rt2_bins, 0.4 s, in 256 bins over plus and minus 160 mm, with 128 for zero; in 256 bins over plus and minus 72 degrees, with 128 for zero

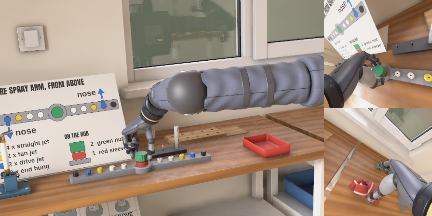R 558 -155 1052, 0 0 -100, 100 0 0, 96, tips 15 -12 123, 21 106 124, 4 106 125, -13 107 122, -28 104 102. L 477 619 850, -1 0 -100, -76 -65 1, 44, tips 15 -17 124, 24 -76 125, 6 -76 125, -9 -40 65, -22 -39 59. Base. Camera -806 761 1314, 96 -16 -24, -18 -98 -6

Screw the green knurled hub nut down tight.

0 128 128 128 128 128 128 0 128 128 128 128 128 128 128 128 128 128 128 128 128 128 128 128 128 128 128 128 201 139 128 128 128 128 128 128 128 128 128 128 128 128 128 128 128 128 128 128
